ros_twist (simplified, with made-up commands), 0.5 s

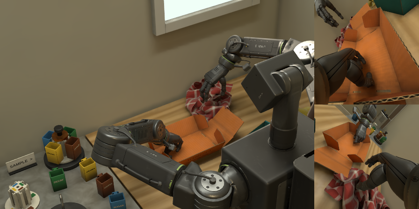R 603 -235 112, 1 2 -100, 17 98 2, 61, tips 13 5 105, 20 79 106, 5 78 105, -8 34 55, -18 32 49. L 524 11 -1, 1 -1 -100, -33 94 -1, 17, tips 14 -19 91, 14 -60 91, 5 -37 63, -9 -34 56, -18 -33 50. Base. Camera -640 781 1186, 70 -43 -57, -55 -83 -5

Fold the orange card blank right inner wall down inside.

right_twist: {linear: {x: -0.010, y: 0.012, z: -0.077}, angular: {x: -0.03, y: 0.00, z: 0.05}}
right_gripper: {position: 0.045}
right_thumb: {thumb_x: 0.001, thumb_y: 0.018, thumb_z: -0.003}
right_index: {index_x: 0.000, index_y: -0.013, index_z: -0.001}
right_middle: {middle_x: 0.000, middle_y: -0.015, middle_z: -0.001}
right_ring: {ring_x: 0.000, ring_y: 0.001, ring_z: -0.002}
right_little: {little_x: 0.000, little_y: 0.000, little_z: -0.001}
left_twist: {linear: {x: 0.000, y: 0.000, z: 0.000}, angular: {x: 0.00, y: 0.00, z: 0.00}}
left_gripper: {position: 0.030}
left_thumb: {thumb_x: 0.000, thumb_y: -0.001, thumb_z: -0.002}
left_index: {index_x: 0.002, index_y: 0.006, index_z: -0.001}
left_middle: {middle_x: 0.000, middle_y: 0.000, middle_z: 0.000}
left_ring: {ring_x: 0.000, ring_y: 0.000, ring_z: 0.000}
left_little: {little_x: 0.000, little_y: 0.000, little_z: 0.000}
cmd_vel: {linear: {x: 0.000, y: 0.000}, angular: {z: 0.000}}
